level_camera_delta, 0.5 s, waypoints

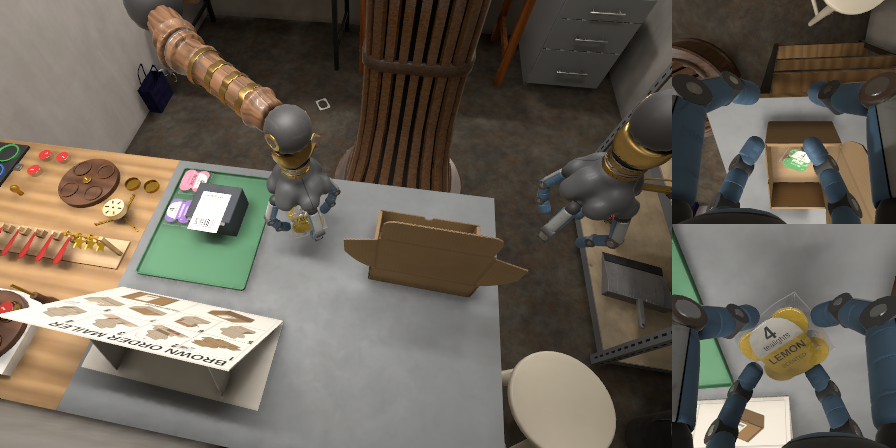R -99 740 452, -1 100 0, 47 0 -88, 74, tips 0 -46 178, 48 0 178, 0 48 178, -48 0 178. L 439 664 376, 0 100 0, 54 0 -84, 71, tips 0 45 179, 45 0 179, 0 -45 179, -45 -1 179. Base. Camera 862, -3 86 50, 100 4 0

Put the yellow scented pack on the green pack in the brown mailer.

R687501471500491499485t500509497i487500496m500489496r513499496 L501500500500500500501t500500500i500500500m500499501r501500499 B500500500
